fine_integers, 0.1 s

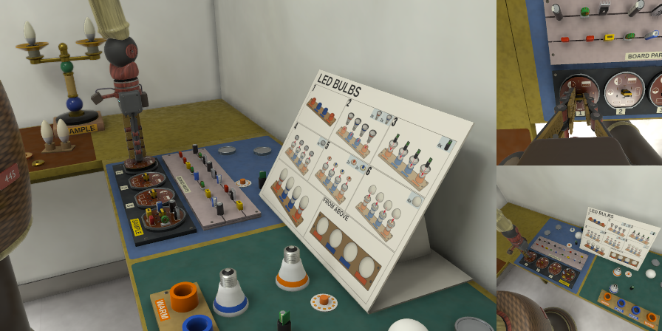R 271 448 838, 0 0 -100, 46 -89 0, 16. Base. Camera 735 -705 1286, -13 91 -39, 99 11 -6
27066,44847,83758,-30502,-7432,-74,1556,0,0,0

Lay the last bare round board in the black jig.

27059,44842,82977,-30500,-7433,-70,0,25,-6,0
